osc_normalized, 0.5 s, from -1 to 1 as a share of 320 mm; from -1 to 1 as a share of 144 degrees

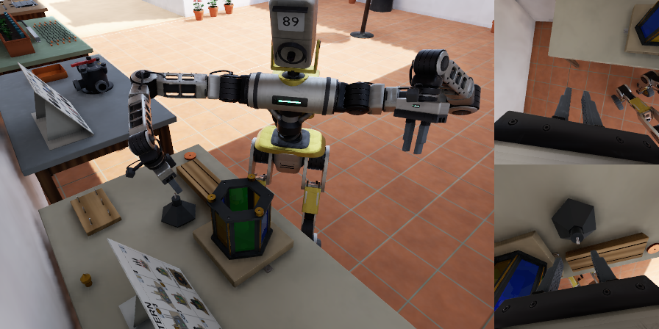R 358 -345 151, -24 23 -94, -69 -73 0, 52. L 347 340 388, 39 0 -92, -65 -71 -27, 20. Base. Camera 1101 81 873, -77 -18 -62, -22 98 -1

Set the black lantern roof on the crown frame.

[-0.008, -0.014, -0.013, 0.002, 0.001, 0.005, 0.05, 0.000, 0.000, 0.000, 0.000, 0.000, 0.000, 0.63, 0.000, 0.000, 0.000]
